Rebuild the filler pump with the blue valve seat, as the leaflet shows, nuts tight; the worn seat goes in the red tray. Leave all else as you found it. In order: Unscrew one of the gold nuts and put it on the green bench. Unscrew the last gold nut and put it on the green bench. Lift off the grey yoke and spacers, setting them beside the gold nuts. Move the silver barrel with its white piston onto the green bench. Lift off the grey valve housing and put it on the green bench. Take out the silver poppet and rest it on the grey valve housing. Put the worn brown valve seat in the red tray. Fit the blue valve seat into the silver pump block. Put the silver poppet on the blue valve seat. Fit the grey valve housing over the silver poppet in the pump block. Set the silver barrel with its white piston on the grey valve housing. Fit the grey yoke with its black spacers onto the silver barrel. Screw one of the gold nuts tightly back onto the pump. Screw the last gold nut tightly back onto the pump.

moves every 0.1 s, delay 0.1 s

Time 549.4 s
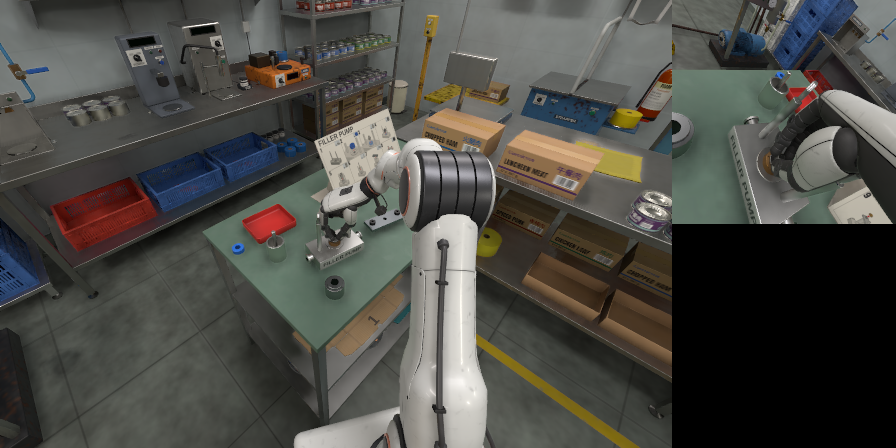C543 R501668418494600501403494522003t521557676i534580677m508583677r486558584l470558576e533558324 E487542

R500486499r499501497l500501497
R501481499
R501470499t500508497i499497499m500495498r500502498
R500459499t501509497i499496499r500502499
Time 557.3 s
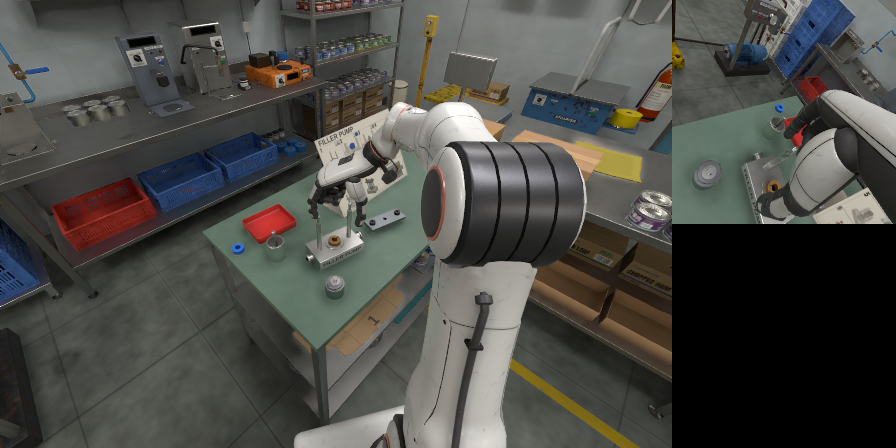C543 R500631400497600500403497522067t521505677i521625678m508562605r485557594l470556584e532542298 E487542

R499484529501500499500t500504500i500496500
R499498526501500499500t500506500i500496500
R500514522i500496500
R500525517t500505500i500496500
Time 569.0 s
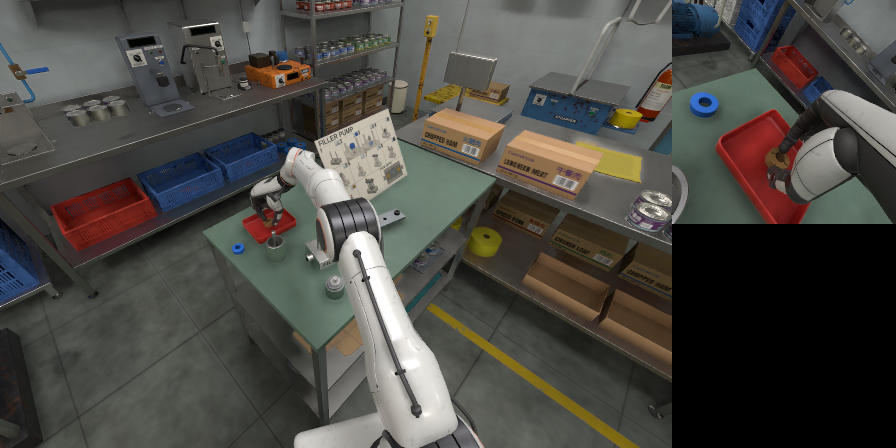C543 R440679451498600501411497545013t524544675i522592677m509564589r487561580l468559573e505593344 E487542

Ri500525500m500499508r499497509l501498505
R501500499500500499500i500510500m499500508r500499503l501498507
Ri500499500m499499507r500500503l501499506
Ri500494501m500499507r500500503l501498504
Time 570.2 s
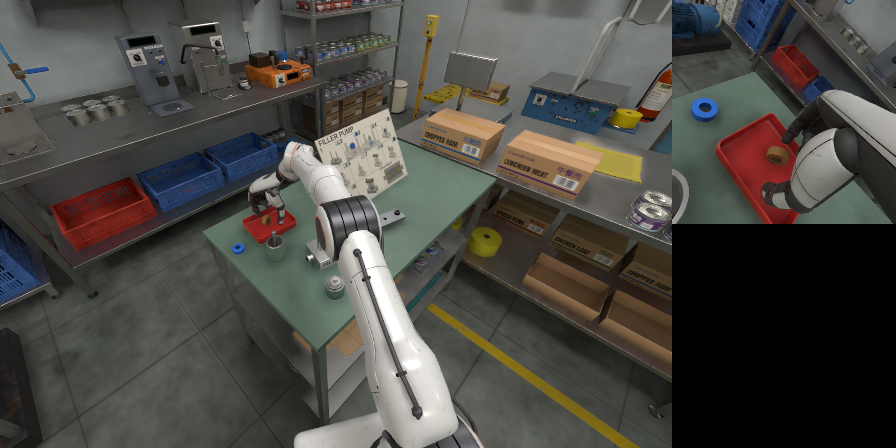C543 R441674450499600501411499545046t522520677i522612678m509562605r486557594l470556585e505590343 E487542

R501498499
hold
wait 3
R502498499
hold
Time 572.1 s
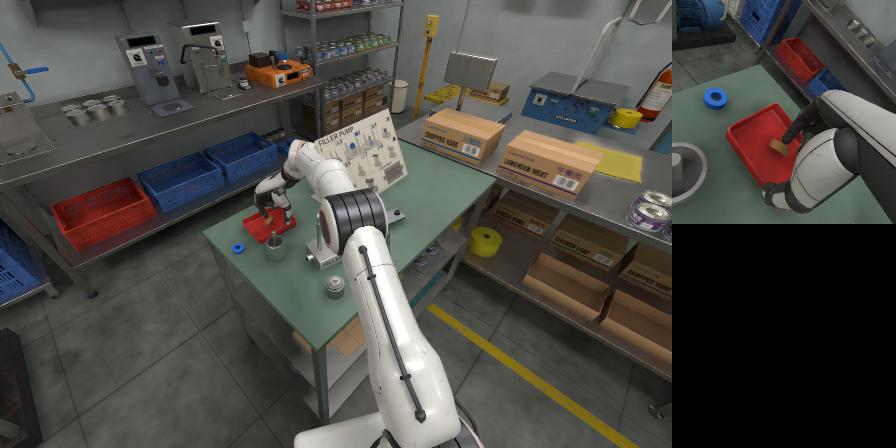C543 R448674447503600498411503545046t522520677i522612678m509562605r486557594l470556585e508584341 E487542

R505490498502500503500
hold
hold
hold
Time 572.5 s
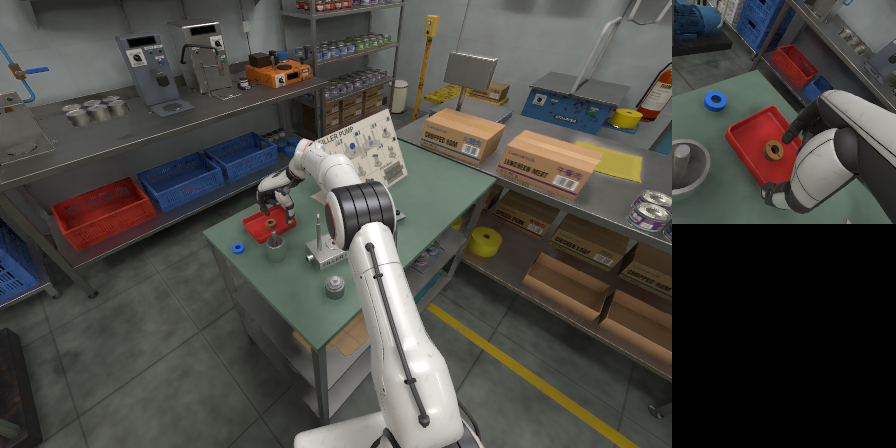C543 R449672447499600501411499545046t522520677i522612678m509562605r486557594l470556585e509581339 E487542

hold
Rt500496500i501505501m499499506
R501499499t499485501i504518502m498506531
Rt500473500i507524501m498539561
Rt500470498i508529498m500572561
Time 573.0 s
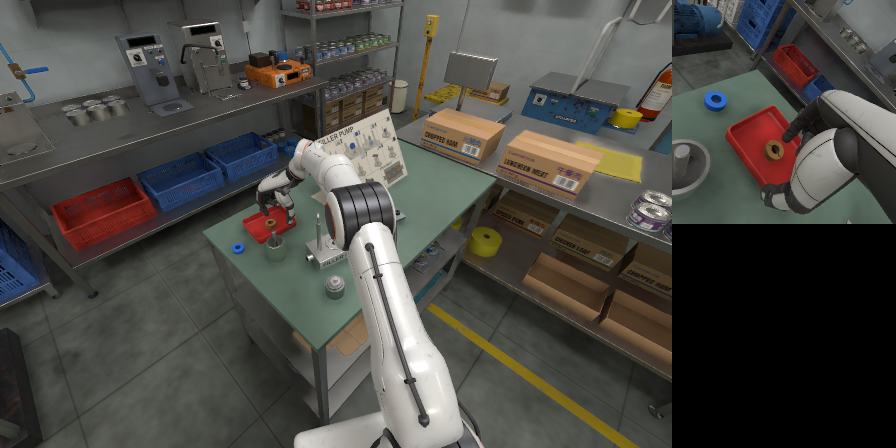C543 R449672446499600501411499545054t521515677i523620679m508561616r486557594l470556585e509581339 E487542

Rt500479497i507518497m501570537
Ri505510498m502549510
Rm501523501
hold
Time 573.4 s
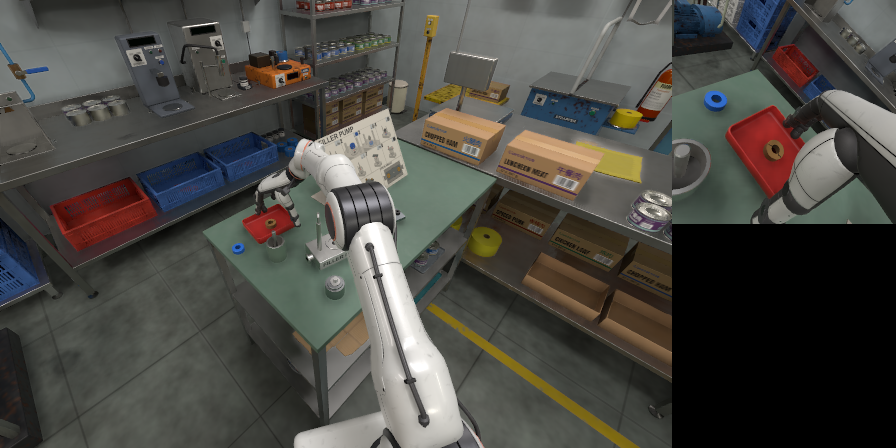C543 R449672446499600501411499545135t521486675i532645678m508639678r486557594l470556585e509581340 E487542

hold
R501497499t500510502i500495501m500494500
R501493499t500516502i500489501m500488500
R501483499t500516501i500488501m500489500
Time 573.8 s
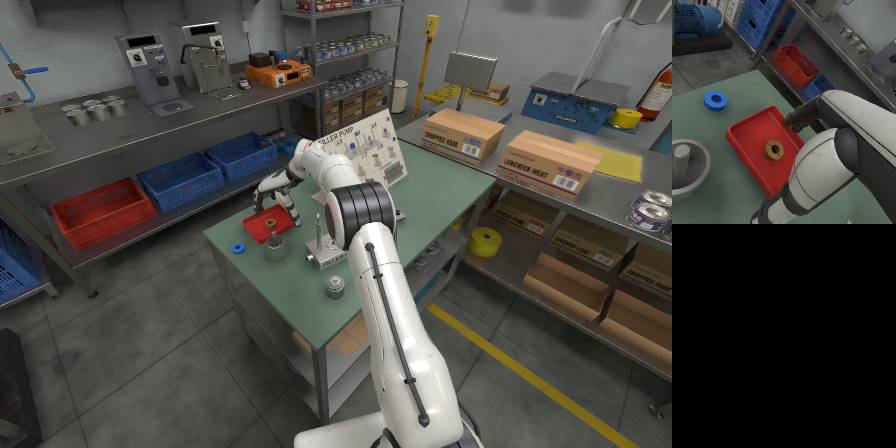C543 R449671446499600501411499545136t521487676i533647678m509648678r486557594l470556585e509581339 E487542

R498473497500499500500t500511500i501489500m500488500
R488471488500497500500t500509500i500490500m500488500
R475478478500494500500t500512500i500490500m500488500
R466487471500492500500t500512500i500490500m500488500
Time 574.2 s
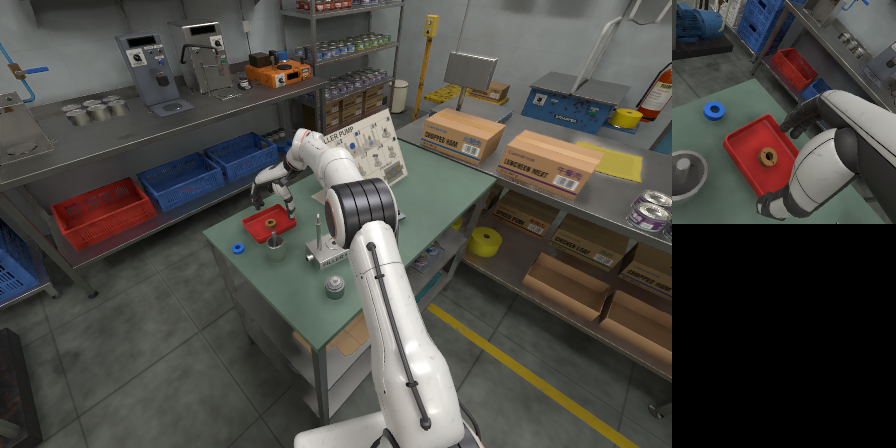C543 R447662444499600501410499544105t521505677i534631678m509631678r486557594l470556585e509577337 E487542

R462495468500491500500t500510500i500490500m500488500
R461499466500491501500t500509500i500490500m500488500
R461502466499491501500t500509500i500489500m500488500
R466511470499491501500t500508500i500489500m500488500
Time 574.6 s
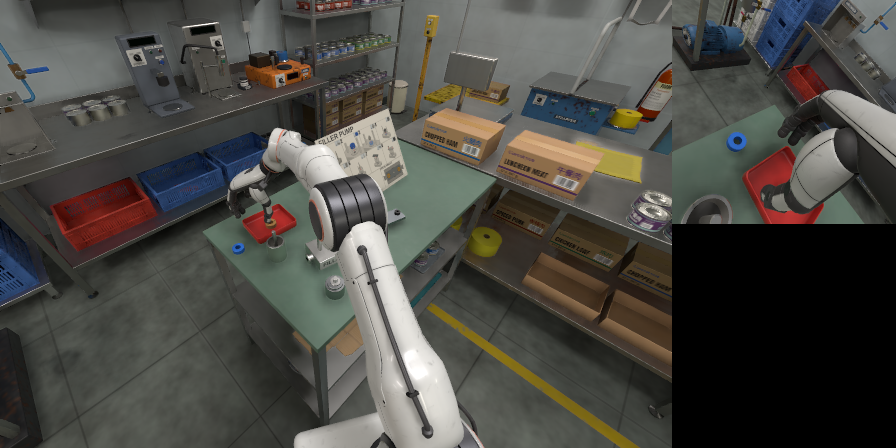C543 R431660432499600501405499532077t521519677i533618678m508616678r486557594l470556585e503573332 E487542

R472522475500492501500t500509500i500488500m500495500
R484527485t500502500i500494500m500495500
R494524493t500503500i500495500m500497500
R500514498t500501499i500497499m500498499
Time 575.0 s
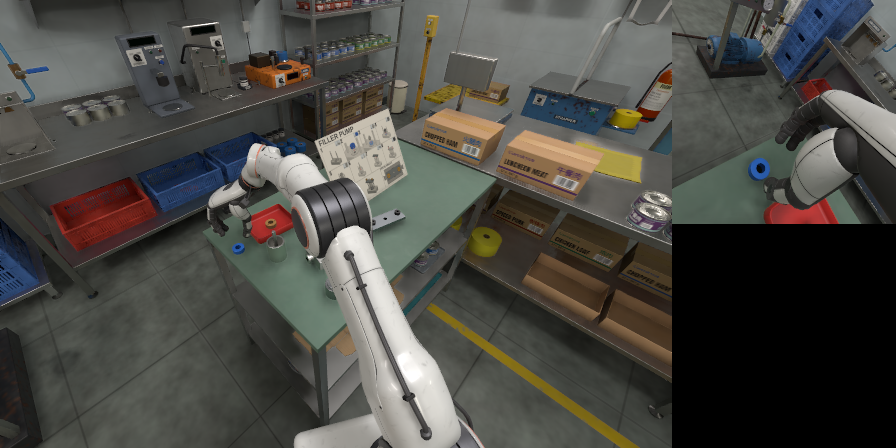C543 R418668421499600501402499522055t521528677i533604678m508606678r486557594l470556585e498574330 E487542

Rt501512498i500492499m500495499r500500497l500500498
Rt500502500i500499500m500499500r500501500l500499500
Rt501509499i500496499m500495499r500500498l500500498
R501501499t500496501i500503501m501502501r500500502l500500501
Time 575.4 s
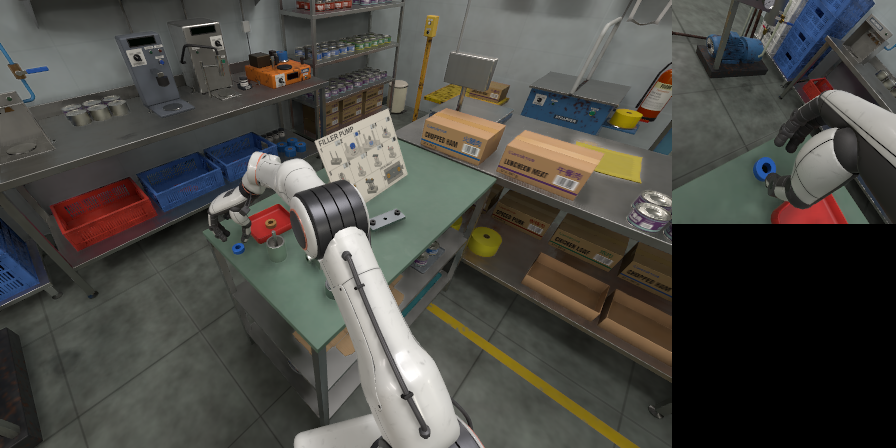C543 R418671421498600501402498522045t522534676i533599678m508601678r486557593l470555584e497575331 E487542

R501509499i500503500
R501517498m500503501
R501522498
R501522498
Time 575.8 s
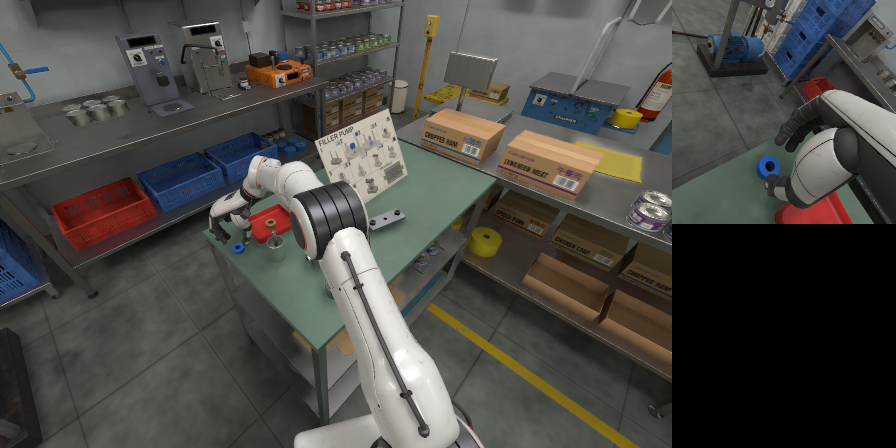C543 R418677421498600500402498522049t522532677i533602678m509602678r486557594l469556584e496577332 E487542

R502516499
R501508499
hold
R501501499
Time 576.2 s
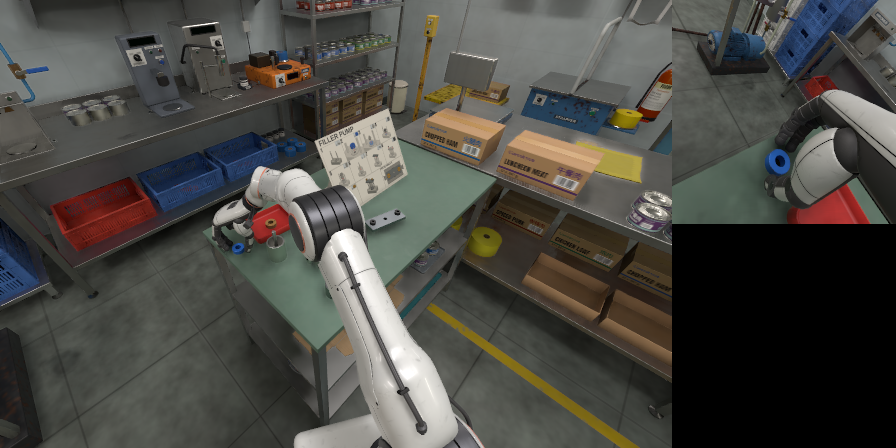C543 R418683421498600501402498522050t522531677i533602678m509602678r486557594l469556584e496579333 E487542

hold
Rt500506500i500496500m500494500
hold
Ri500496500m500494500
Rt500506500i500496501m500494500
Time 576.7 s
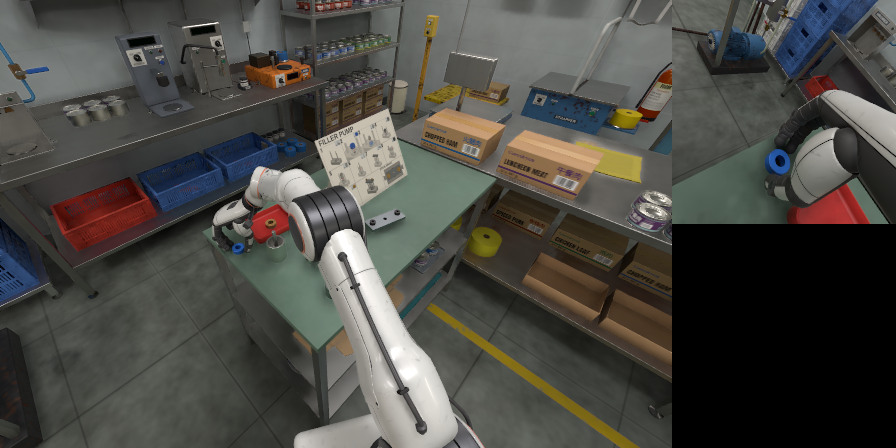C543 R418683421498600501402498522044t522534677i533599678m509598678r486557594l469556584e496579333 E487542

Ri500496501m500494500
Rt500506500i500495500m500494500
Rt500501499i500493499m500499499
Ri500493499
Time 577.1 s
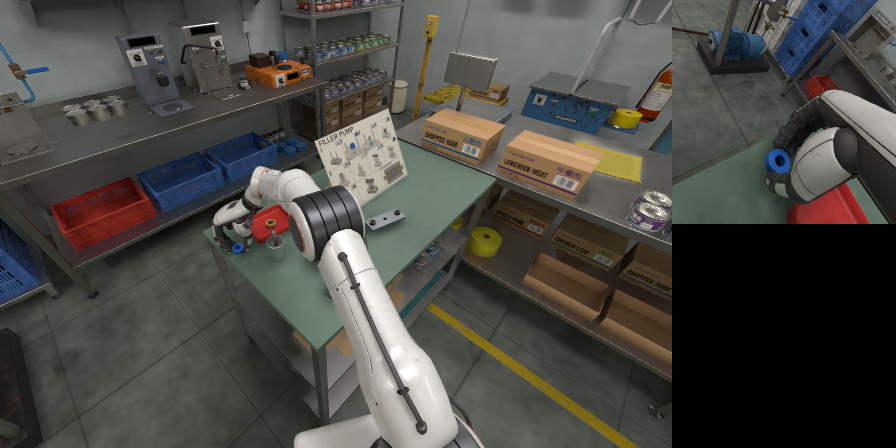C543 R418683421498600501402498522036t522536677i533594679m509592679r486557594l469556584e496579333 E487542

Rt500503499i500499500m500498499
Rt500511498i500498499m500495499r500500498l501500499
Rt501518496i499495498m500492498r500500496l501501496
Rt502523495i499492498m500490497r500500496
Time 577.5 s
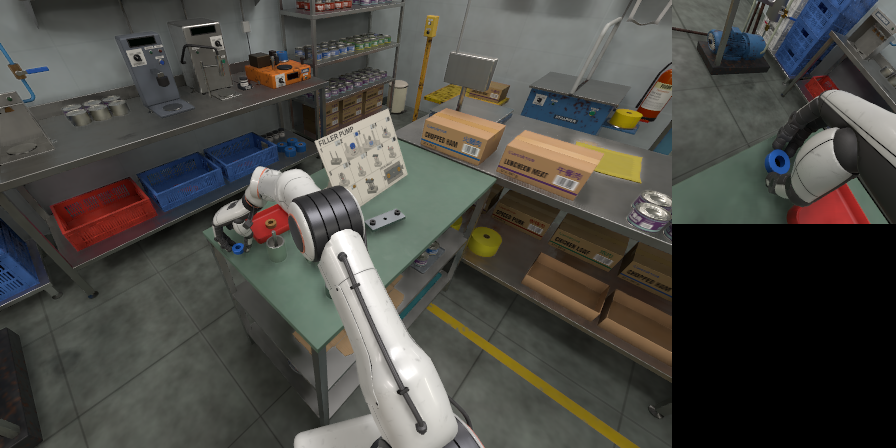C543 R418683421498600501402498522034t521536677i534591678m509591678r486557594l470556584e496579333 E487542

Rr500500496l501501496
Rm500490496r500500496l501501497
Rt501520495i498491497r500500496l501501497
Rr500501496l500501497
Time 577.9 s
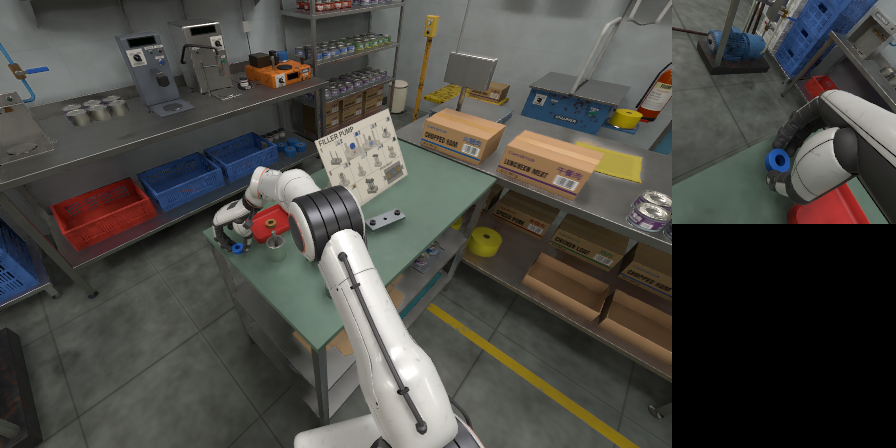C543 R418683421498600501402498522031t522539677i534591678m509591678r486557588l470557579e496579333 E487542

Rr500501496l500501497
R501499499
R502495499t502520495r499501496l500501497
R502486499
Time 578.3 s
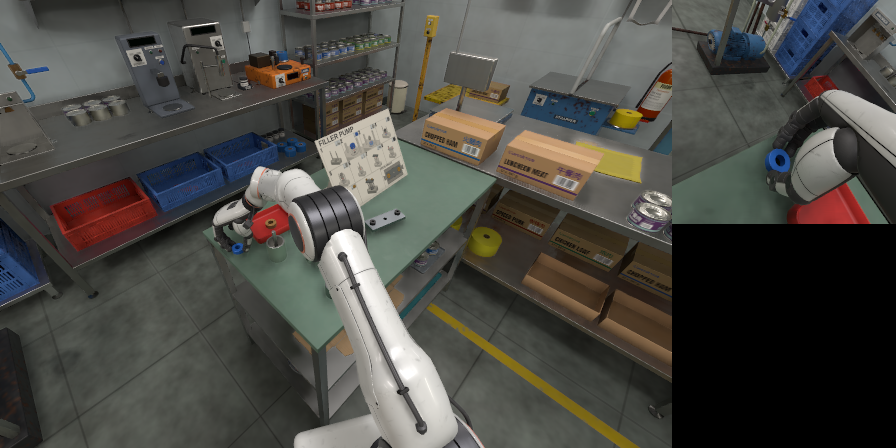C543 R418683421498600501402498522031t522539677i534591678m509591678r486558583l470558575e496579333 E487542

R501475499
R503464499r500502498l500500499
R506455499
R516453500
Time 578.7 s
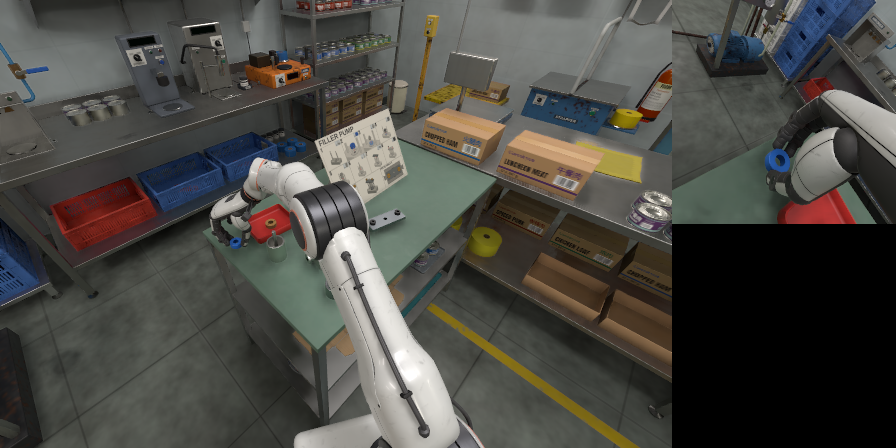C543 R418673420498600501402498522031t522539677i534591678m509591678r486559581l469559573e497575331 E487542

R529459499
R540467499
R546472499
R548475499
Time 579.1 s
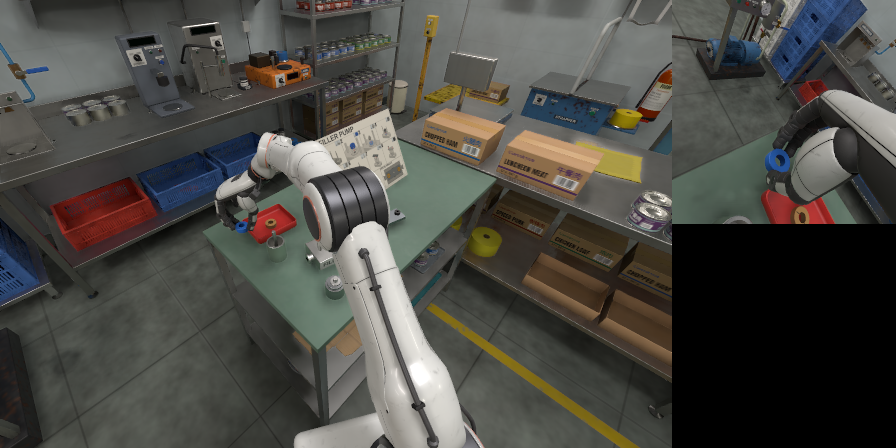C543 R429656420498600501403497522031t522539677i534591678m509591678r486560580l469559573e504565326 E487542

R548476499
R548475499
R548475499
R548476499
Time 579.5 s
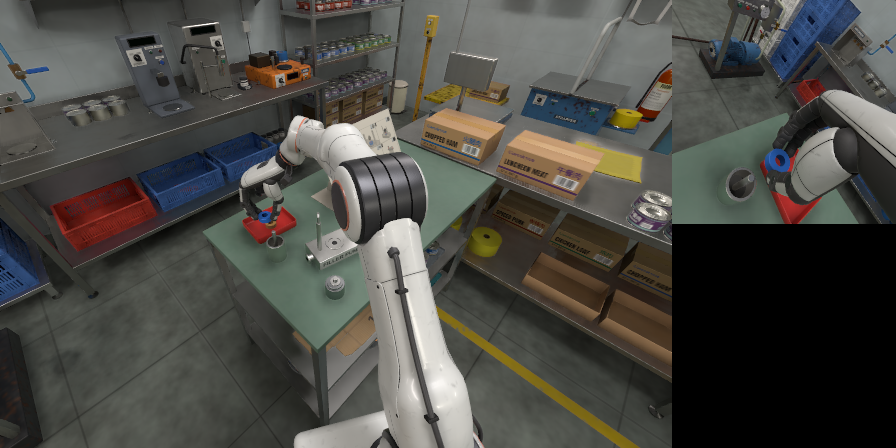C543 R449646420497600502403497522031t522539677i534591678m509591678r486560580l469559573e514557321 E487542

R549476499
R549476498
R548476498
R547476499
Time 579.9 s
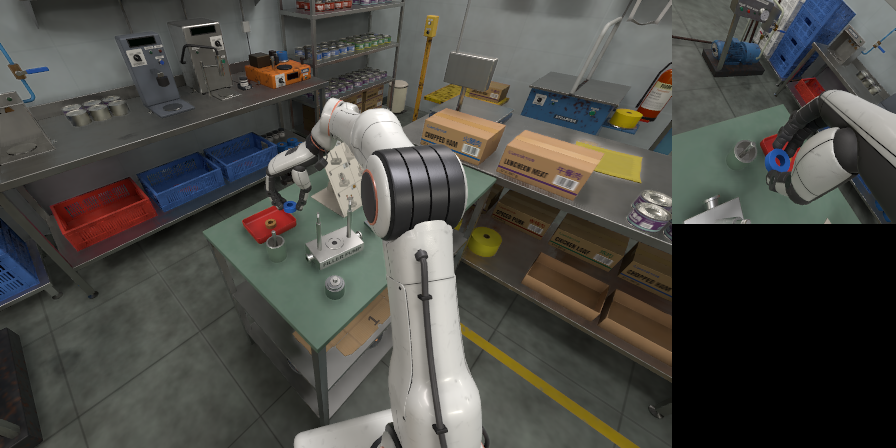C543 R469635420497600502403497522031t522539677i534591678m509591678r486560580l469559573e522552316 E487542

R548477500
R548486499
R546503499
R536522499m499489495r499501499
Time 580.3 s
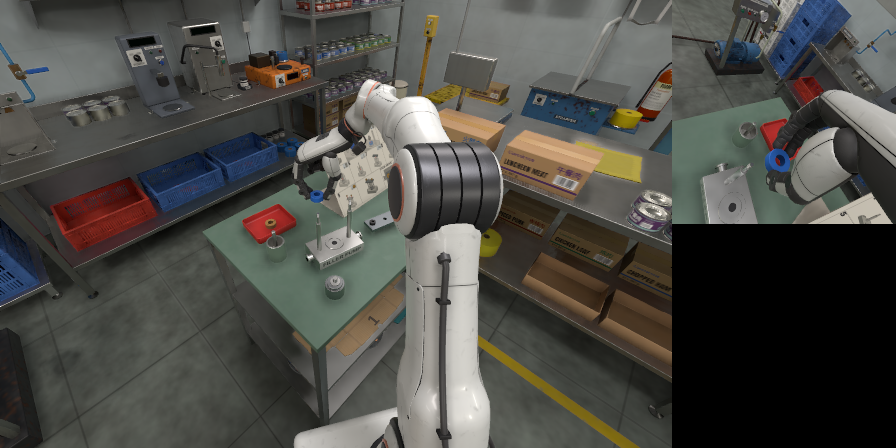C543 R492627419497600501403497522031t522539677i534591678m509591678r486560580l469559573e530550314 E487542

R520539499
R507550499
R502553499
R501551499
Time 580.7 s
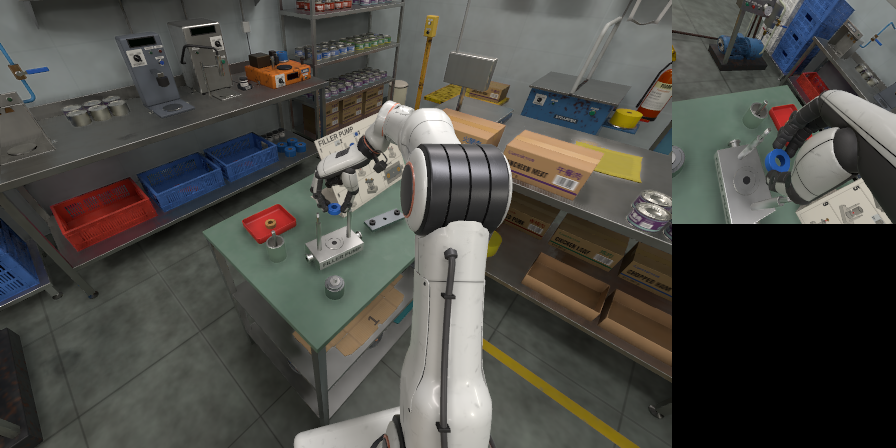C543 R499642419498600500402498522031t522538677i533591678m508591677r485561579l469559573e532552317 E487542

R501550499
R501545498
R500534499
R500519499
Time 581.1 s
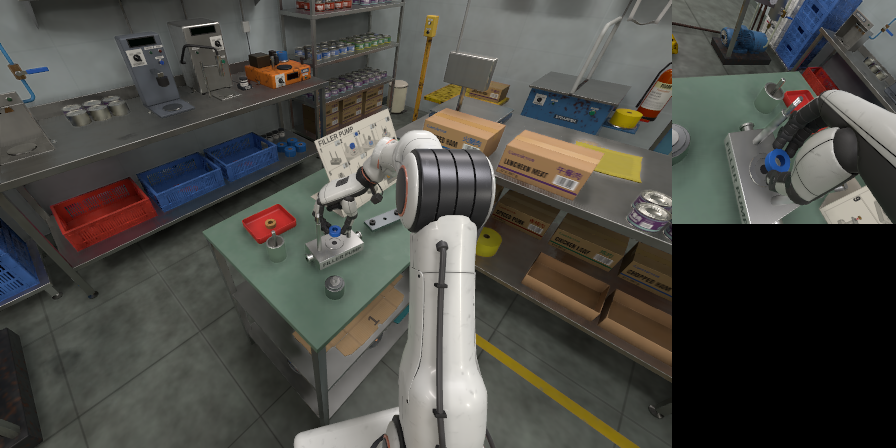C543 R500665419498600500402498522031t522538677i533591678m508590677r485561579l469559573e532558324 E487542

R500507499
hold
hold
R500502500
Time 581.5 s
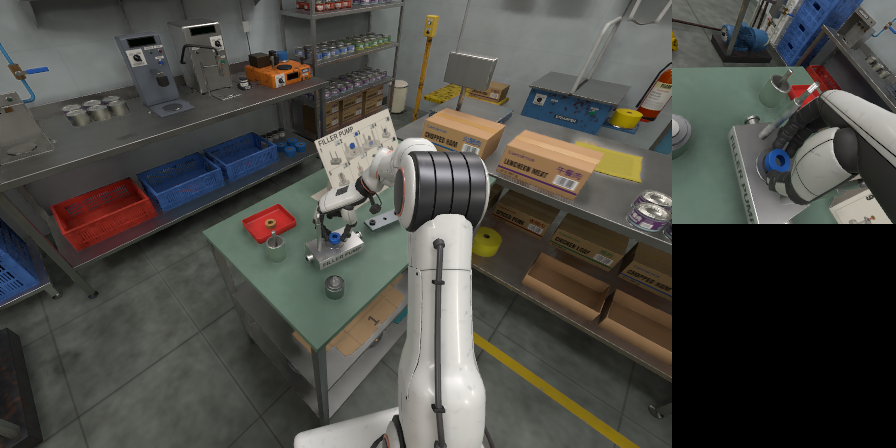C543 R500669419498600500402498522031t522538677i533591678m508590677r485561579l469559573e532558325 E487542

R500505500
R500505500
R500504499
R500503499
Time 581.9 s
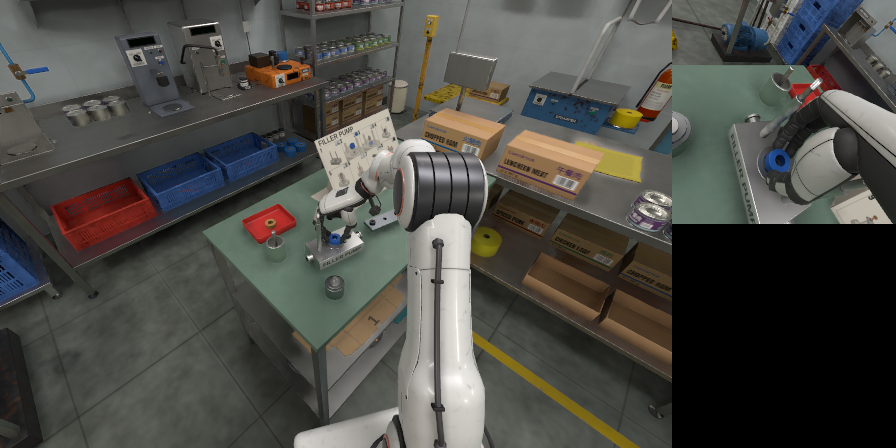C543 R499671419498600500402498522031t522538677i533591678m508590677r485561579l469559573e532559326 E487542

R500503499
R501501500
R501500501
R500500501
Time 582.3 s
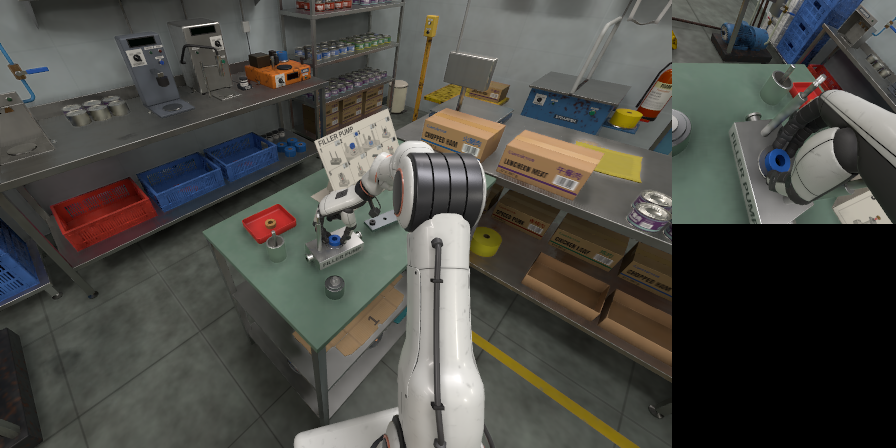C543 R499672419498600500402498522031t522539677i533591678m508591677r485561579l469559573e532560326 E487542

R499500500t500519495i499491498
R498500498
R498500496
R500500496
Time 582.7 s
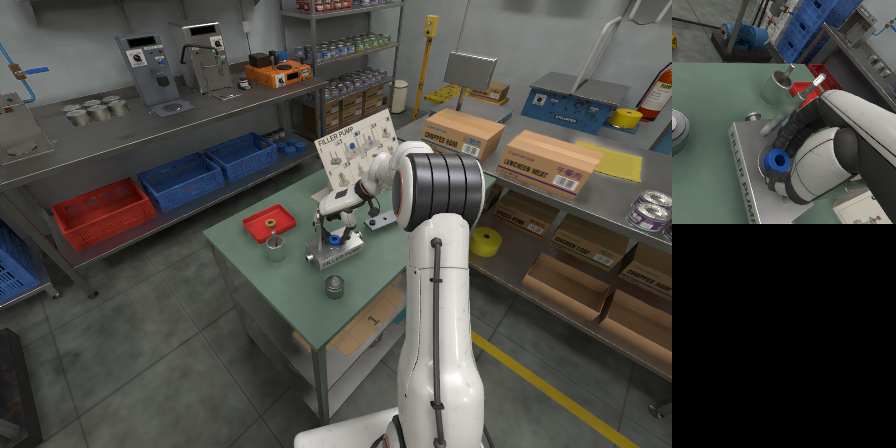C543 R499672420498600500402498522031t523538677i534591678m508590677r485561579l469559573e532560326 E487542

R502500496
R503500497
R504500499
R504501501
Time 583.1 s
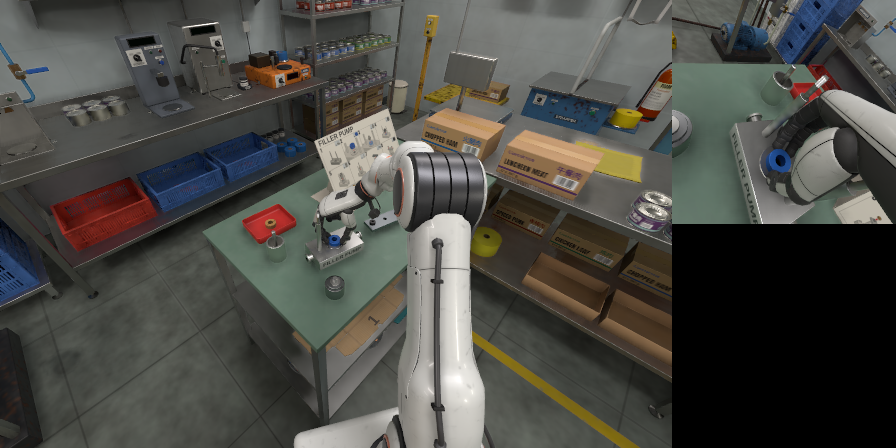C543 R499672419498600501402498522031t521538677i534591678m508591677r485561579l469559573e532559325 E487542

R503501502
R501502500
R500502499
hold
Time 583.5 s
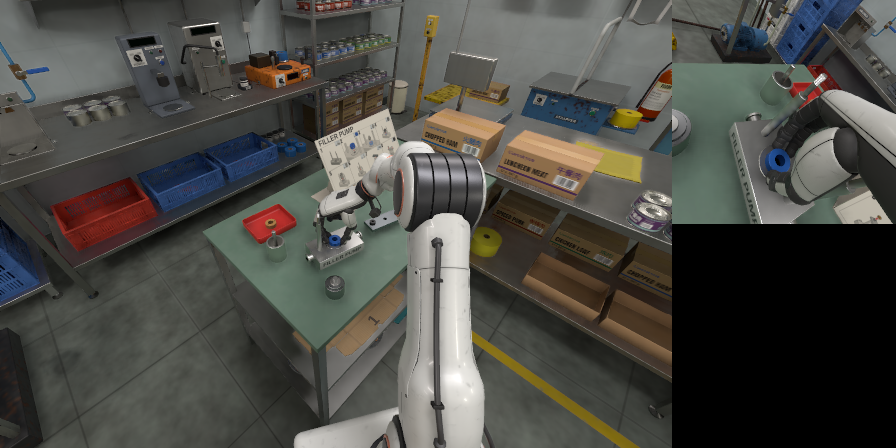C543 R499672419498600500402498522031t522538677i534591678m508590677r485561579l469559573e532560326 E487542

hold
R501501499t500510498i499496499m500495498
R501500499t500501500i500500501m500499500
Rt500499500i500501500m500501500
R501500499t500499500i500502500m500502500
Rt500498500i500502500m500502500
Rt500498500i500503500m500503500
Rt500492500i500510500m500509500r500500504l501498503
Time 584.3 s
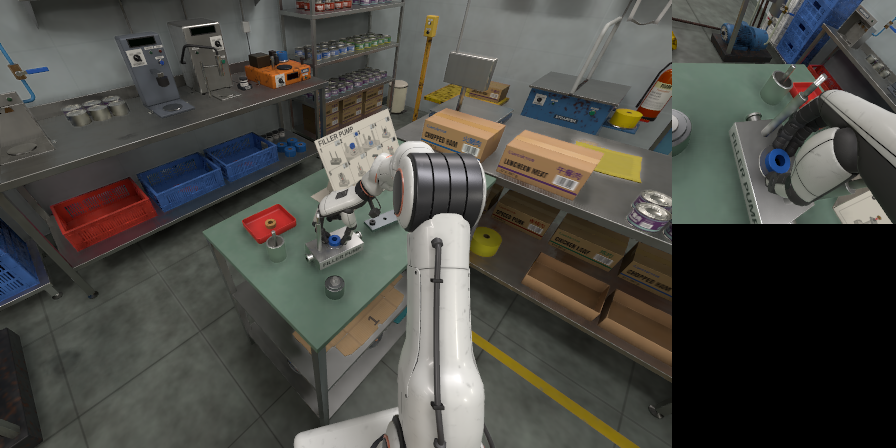C543 R499672419498600500402498522037t522535677i534593678m508594678r485561579l469559573e532560326 E487542

R500499499t499495500i500512500r500498505l501496505
R500496499r500497510l501498507
R500489499i500502500l501499505
R501477499t500501500i500498500m501501500r500500505
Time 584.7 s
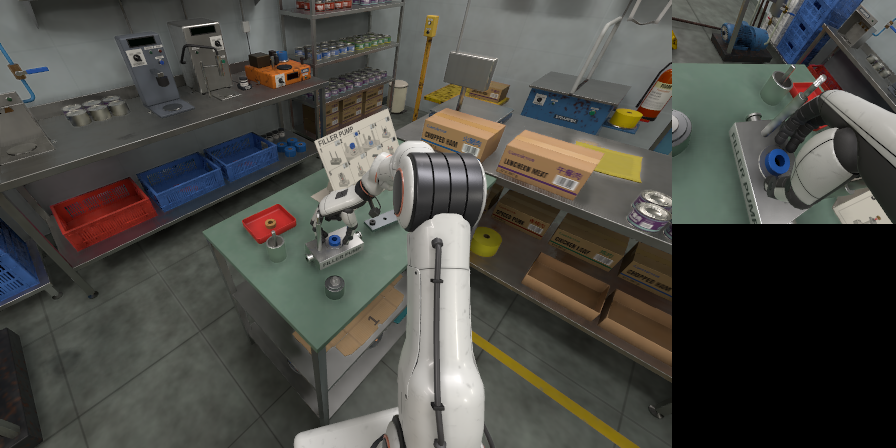C543 R499671419498600500402498522052t521530677i534605678m508602678r486558587l469556579e532560326 E487542

R500465499t500508500i500495500m501496500r500500505l501499505
R501453500t500513500i500491500m500490500
R500447499t500513500i500488500m500489500
R501445499t500512500i500488500m500488500
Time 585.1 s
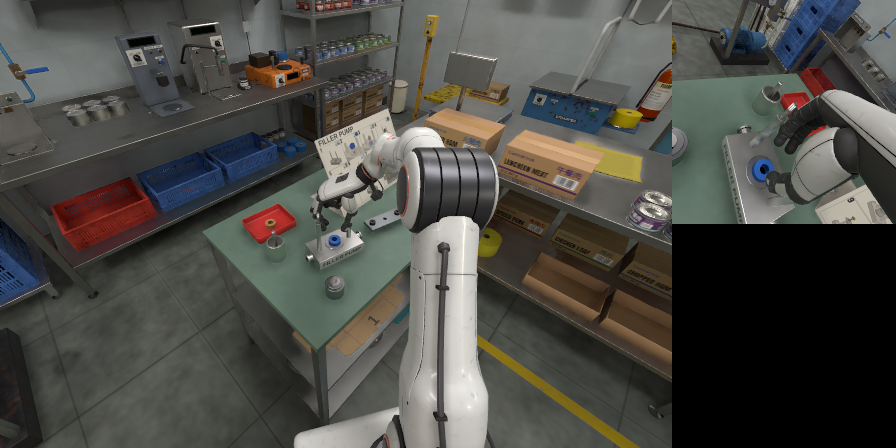C543 R500655419498600501402498522035t521540677i534597678m509595678r486557593l470555584e532555321 E487542

R500446498t500504500i500489500m500490500
R501446495t500504500i500494500m500495500
R501455486t500502499i499499500m500500499
R502477469499500501500t500508498i499497499m500498499r500500498l500501499
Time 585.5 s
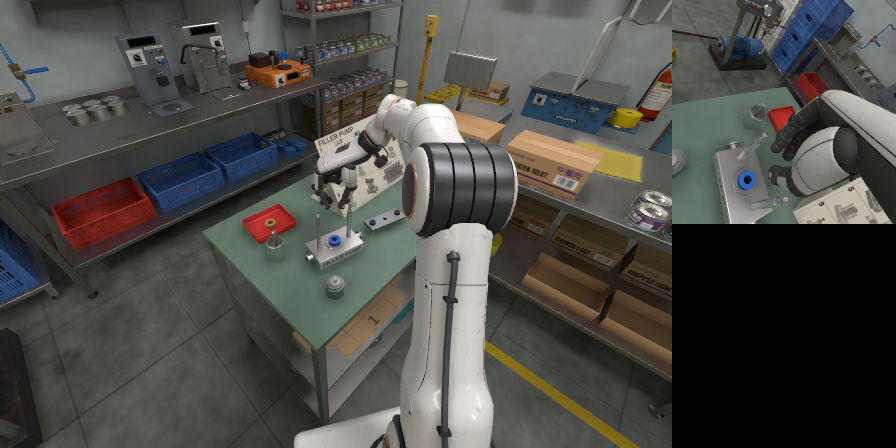C543 R500632418498600501402498522016t522547677i534585678m509585678r486558594l470555585e532550314 E487542

R502500456499500502500t500502499i500498499m500499500r500499500l500501500
R502518453500500502500t500507498i500495499m500496499r500500498l501501498
R502528454t501511496i499493498m500494498r500500496l501501496
R502532455499500501500t501515495i499493498m499493497
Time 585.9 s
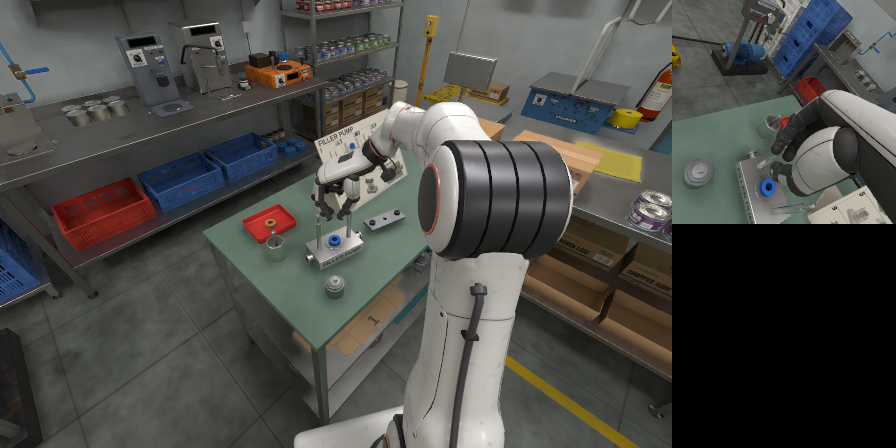C543 R500634400496600502403496522007t522554675i533582677m509583677r486557592l470556583e532542300 E487542

R503534458499500501500t499493502i500503501m500502501r500500503l500499502
R503539465499500501500t499488504i501506502m500505503r500500503
R502541475499500501500r500500503l500500503
R501536486r500500501l501500501
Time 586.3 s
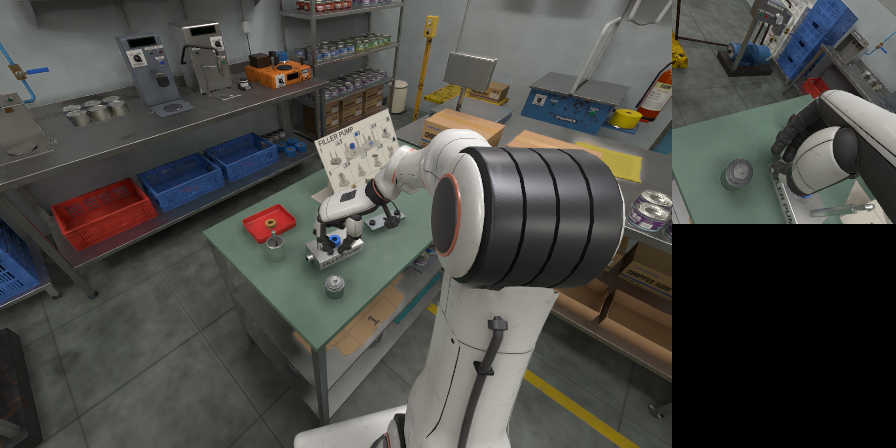C543 R501650384495600501403494523010t521552676i533583678m509583678r486557593l469555584e532539290 E487542

R500526494r500500501
R500512498
hold
hold
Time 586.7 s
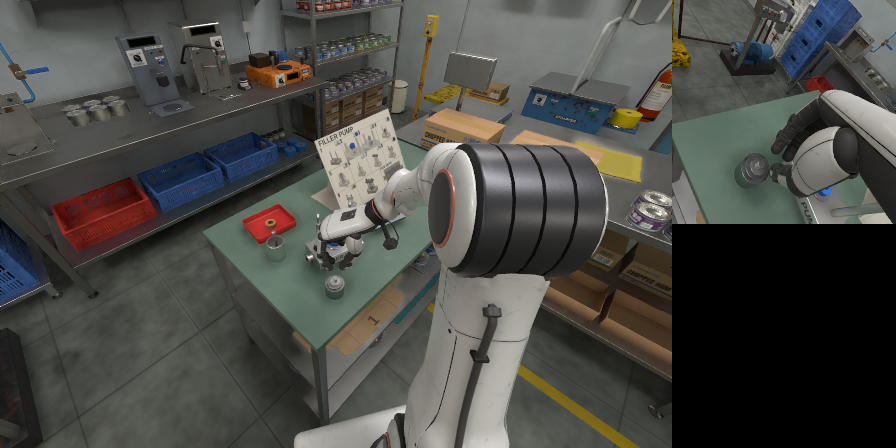C543 R501660381494600501403494522013t521550676i534583678m509583678r486557594l470555584e532540293 E487542

R501506492
R502514486
R502521488501500500500
R501522494
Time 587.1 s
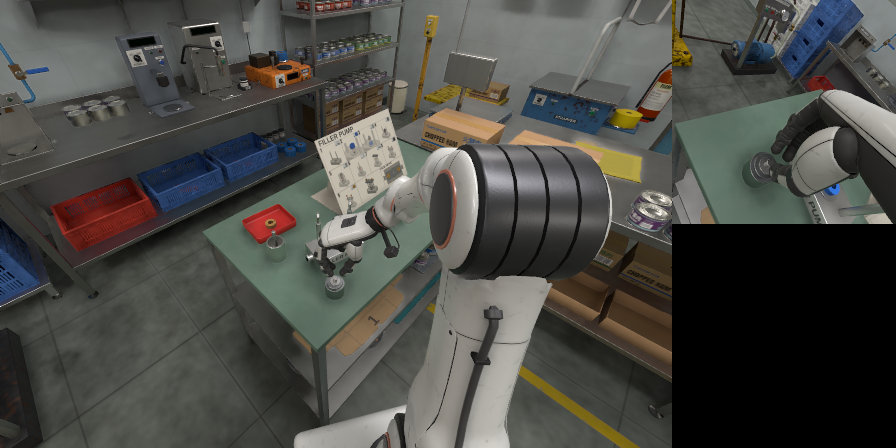C543 R501665378494600501403494522013t521550676i534583678m509583678r486557594l470555584e532540294 E487542

R500518498
R500510499
hold
R501500499
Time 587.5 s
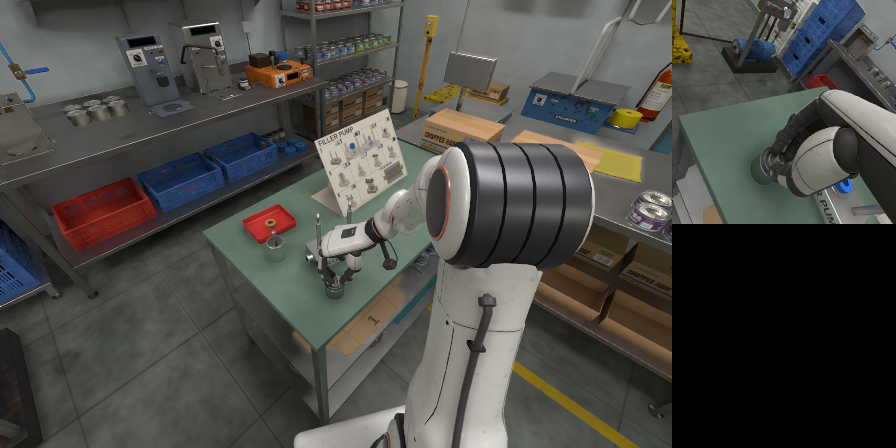C543 R501670377494600501403494522013t521550676i534583678m509583678r486557594l470555584e533541296 E487542

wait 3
R500499499t500502500i500498500m500497500
Rt500504500i500495500m500495500
Rt500504500m500495500
Rt500504500i500495500m500501500
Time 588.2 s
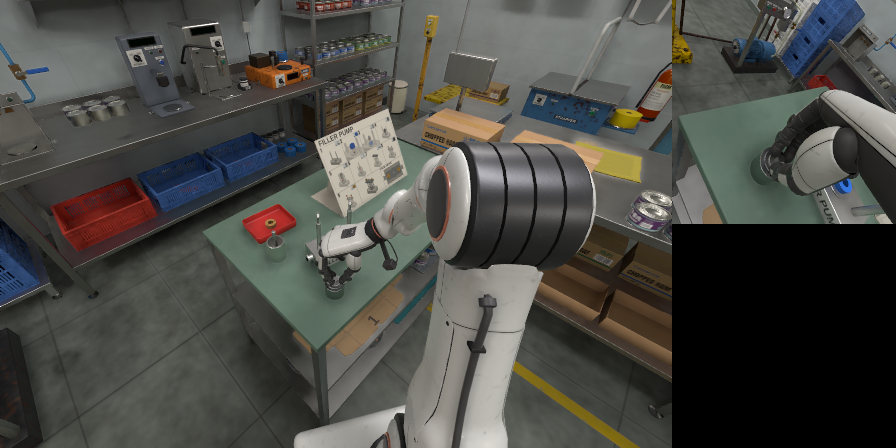C543 R501670377494600502403494522006t522553676i534580678m509581678r486557594l470555584e533541296 E487542

Rt500499500i500499500m500499499
R501500500t500504499i499498499m500497499r500500499l500500499
Rt501508497i499496498m500493497r500500496l500500497
Rm500495498l501500496
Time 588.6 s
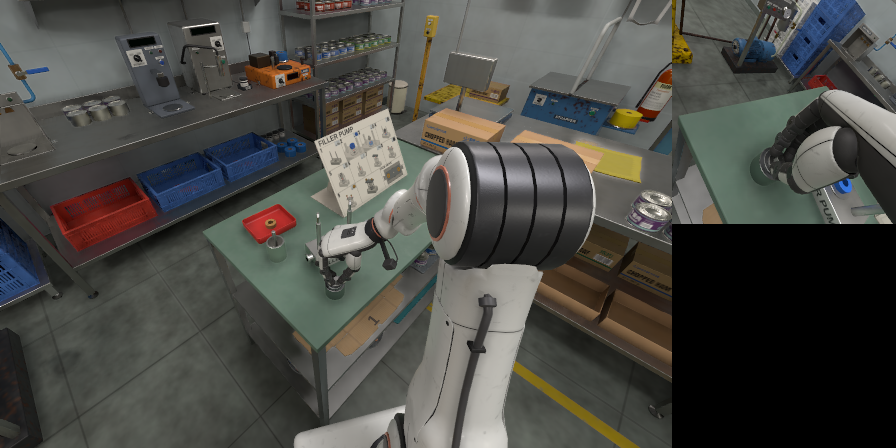C543 R501670377494600501403494522005t522553676i534579678m509580678r486557593l470555584e533541296 E487542

Rm500495498r500500496l501501496
Rt500507498r500500496l501501496
Rr500501496
Rr500501496l501501497
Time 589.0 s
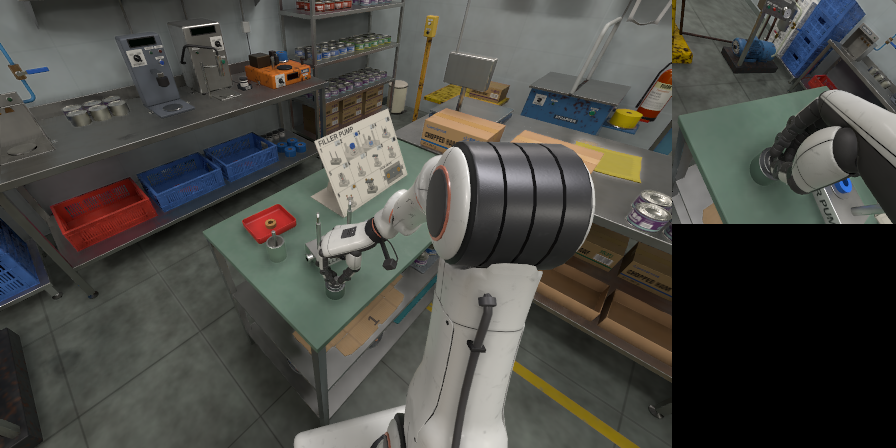C543 R501670377494600501403494522003t522554676i534578677m509579678r486557587l470556579e533541296 E487542

Rr500501496l500501497
hold
Rr499501496l500501497
hold
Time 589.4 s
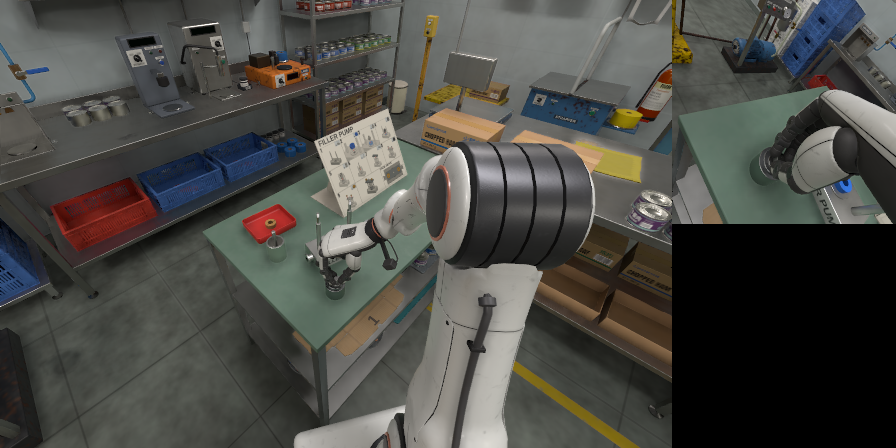C543 R501670377494600501403494522003t522554676i534578677m509579678r486558583l470558575e533541296 E487542

hold
Rr500502498l500501498
hold
R500500499
hold
R500498499
R500494499
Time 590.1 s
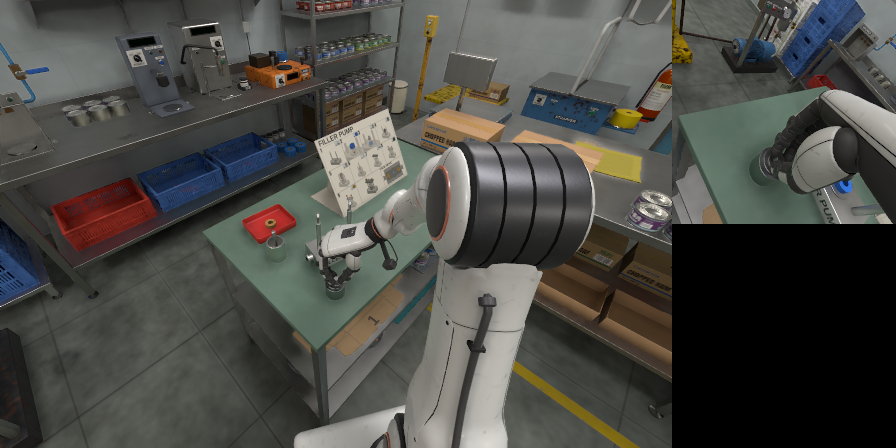C543 R501670377494600502403494522003t522554676i534578677m509579678r486560579l469559572e533541296 E487542

R500486499
R500478500t500508497r499501500
R501468501
R500457503t500509497m499494498
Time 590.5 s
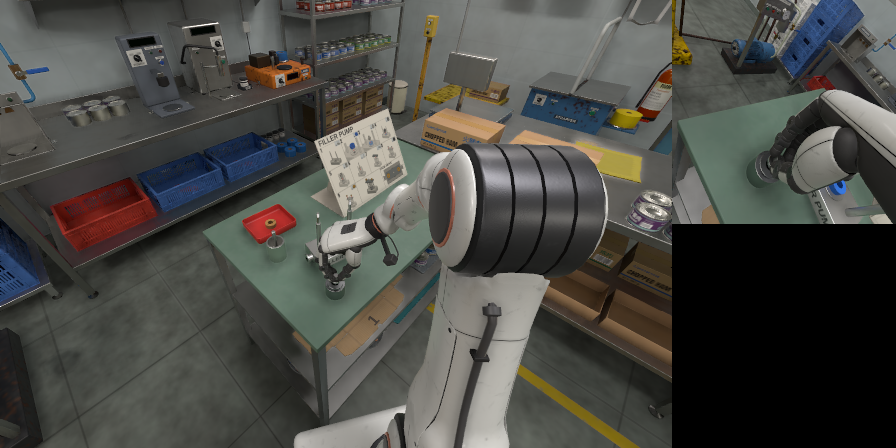C543 R501663377494600502403494522003t522554676i534578677m509579678r486560579l469559572e532539291 E487542

R500455512t500510497i499496499m499494497
R499460525
R499468536m500494497
R499474542
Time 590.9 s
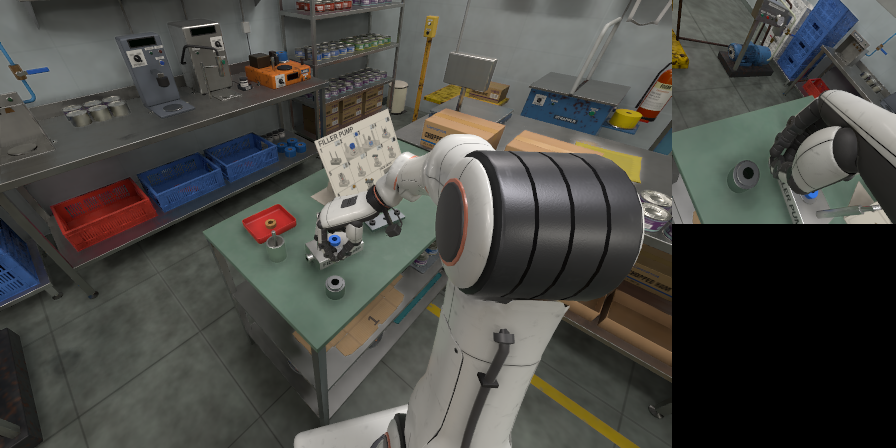C543 R501647383494600502403494522002t522555676i534578678m508579678r485561580l469559572e532538288 E487542

R499477544
R499478544
R499484544
R499493545
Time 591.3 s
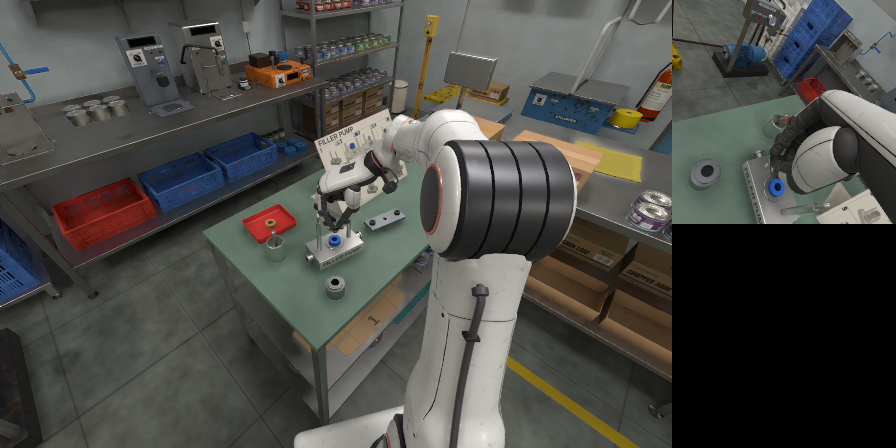C543 R500636404494600501403494522002t522555676i534577678m509579677r485561580l469559572e532545305 E487542

R499510538
R499530524
R500544510
R500548502
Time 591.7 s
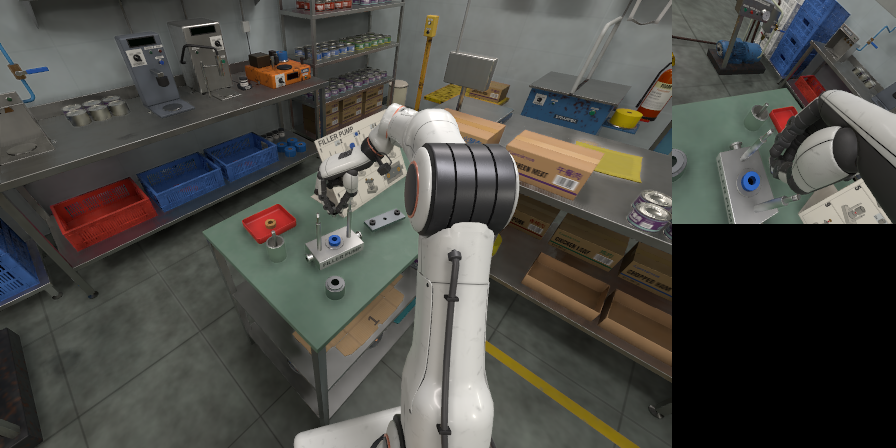C543 R500641418494600500403495522002t522555676i534577678m509579677r485561580l469559572e533552316 E487542

R500543499
R500533498
R501520497
R501508497t499510497
